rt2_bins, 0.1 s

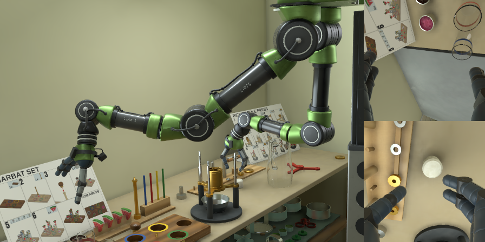R 487 -348 103, 1 1 -100, -100 3 -1, 51, tips 0 -35 145, 12 34 147, -12 34 147. L 727 505 276, 47 14 -87, -80 49 -35, 126, tips 0 75 145, 12 -74 147, -12 -74 147. Base. Camera -213 1584 744, 44 -88 -20, -90 -43 -5

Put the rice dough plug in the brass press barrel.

0 127 128 125 128 129 128 149 128 128 128 128 128 128 128 128 128 128 128 128 128 128 128 0 128 128 128 128 128 128 128 128 128 128 128 128
